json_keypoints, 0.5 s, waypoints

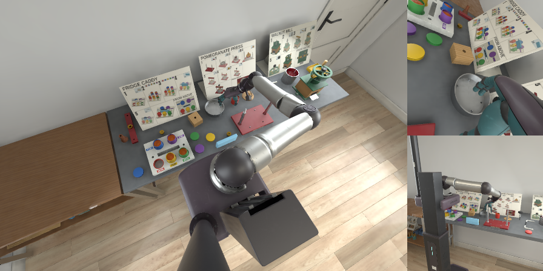R 496 -263 102, 0 1 -100, 48 88 1, 82, tips 15 -2 124, 24 95 125, 6 95 125, -10 40 66, -22 39 60. Base. Camera -2 126 904, 39 -17 -90, -40 -92 0
{"arm": {"points": [495.9, -264.5, 221.9, 470.9, -308.1, 101.6, 520.2, -218.5, 102.3], "thumb": [14.9, -2.1, 124.4], "index": [23.6, 95.2, 125.4], "middle": [6.4, 95.2, 125.4], "ring": [-9.9, 40.0, 66.1], "little": [-21.6, 39.4, 59.8]}, "base": [0.0, 0.0, 0.000]}

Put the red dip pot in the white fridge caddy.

{"arm": {"points": [541.9, -365.4, 209.4, 509.9, -404.5, 89.0, 575.3, -325.3, 89.8], "thumb": [15.0, -2.0, 124.4], "index": [23.5, 95.3, 125.8], "middle": [6.3, 95.1, 125.7], "little": [-21.1, 39.2, 59.1]}, "base": [-0.2, 0.2, 0.000]}
